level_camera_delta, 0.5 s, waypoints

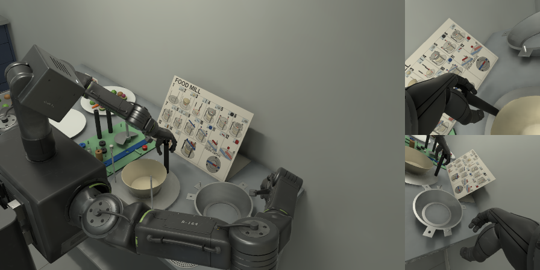R 236 853 798, 0 100 1, 2 -1 100, 40, tips 12 13 104, 20 65 105, 5 65 105, -9 34 56, -18 33 50. L -93 942 1130, 2 100 -1, -88 1 -48, 32, tips 13 -17 105, 20 -62 105, 6 -62 105, -9 -34 54, -18 -33 48. Base. Camera 1063, 3 60 80, 100 -5 0

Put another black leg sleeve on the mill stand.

R500500500500500500501t500500500i500501500m500500500r500500500l501500499 L489415525500500500501t500500500i500500500m499500500r500500500l501501502 B500500500
